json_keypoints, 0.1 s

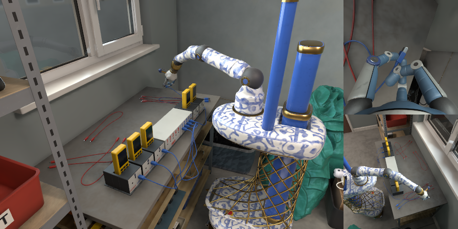R 737 -336 833, 49 -10 -87, -8 -99 7, 13, tips 0 -13 144, -18 -10 95, -3 9 145. Base. Camera -124 1176 1501, 42 -78 -47, -89 -46 -4
{"arm": {"points": [678.5, -324.4, 936.6, 738.9, -320.3, 831.7, 736.1, -352.7, 833.9], "thumb": [0.0, -13.2, 144.4], "index": [-17.9, -10.0, 95.2], "middle": [-3.5, 8.5, 145.2]}, "base": [0.0, 0.0, 0.000]}

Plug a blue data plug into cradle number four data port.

{"arm": {"points": [663.5, -329.3, 950.9, 723.8, -325.0, 846.8, 722.3, -344.9, 847.0], "thumb": [0.0, -0.9, 137.8], "index": [-17.8, -9.9, 95.2], "middle": [5.6, -12.5, 133.6]}}
